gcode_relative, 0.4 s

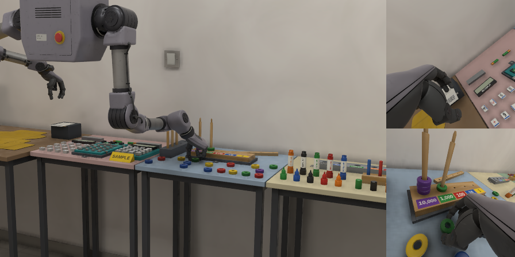R 450 -324 14, 18 23 -96, 69 -73 -5, 19, tips 15 23 124, 23 70 125, 5 43 74, -11 40 66, -27 37 59. L 439 462 243, 0 0 -100, -100 0 0, 48, tips 15 -15 124, 23 -78 125, 5 -78 125, -11 -40 66, -27 -38 59. Base. Camera -1507 -1339 526, 87 46 -17, 47 -88 1

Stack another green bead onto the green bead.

T1 G91 G1 X0.0 Y0.1 Z16.7 A0.0 B0.0 C0.0 S1.8
T1 M100 (thumb) 0.9 9.1 -2.7
T1 M100 (index) -1.4 -10.1 -2.6
T1 M100 (middle) 0.0 -0.7 -2.4
T1 M100 (ring) 0.1 0.0 -3.1
T1 M100 (little) 0.3 0.1 -2.1
T2 G91 G1 X0.0 Y0.0 Z0.0 A0.0 B0.0 C0.0 S48.0
